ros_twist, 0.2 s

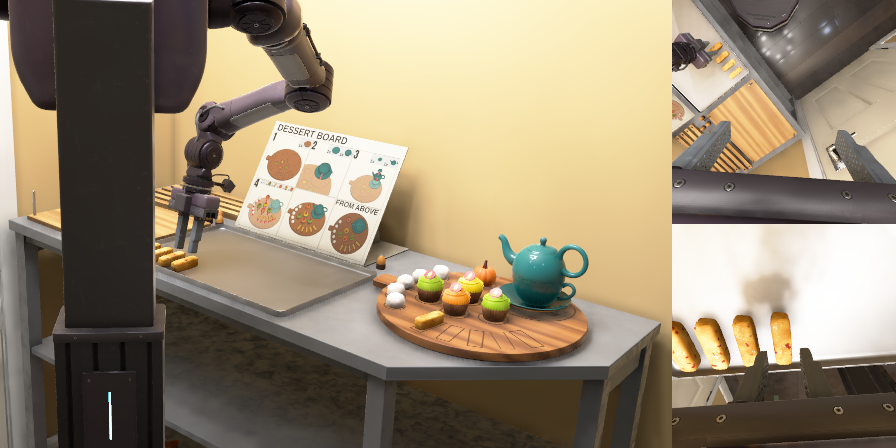R 432 -114 58, -16 18 -97, -74 -67 0, 32. L 512 190 591, 0 0 -100, 0 100 0, 110. Base. Camera -1384 -116 665, 94 -17 -29, -16 -99 5

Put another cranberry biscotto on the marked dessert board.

right_twist: {linear: {x: 0.000, y: 0.004, z: -0.114}, angular: {x: 0.00, y: 0.00, z: -0.04}}
right_gripper: {position: 0.016}
left_twist: {linear: {x: -0.001, y: -0.002, z: 0.001}, angular: {x: 0.00, y: 0.00, z: 0.00}}
left_gripper: {position: 0.110}
cmd_vel: {linear: {x: 0.000, y: 0.000}, angular: {z: 0.00}}
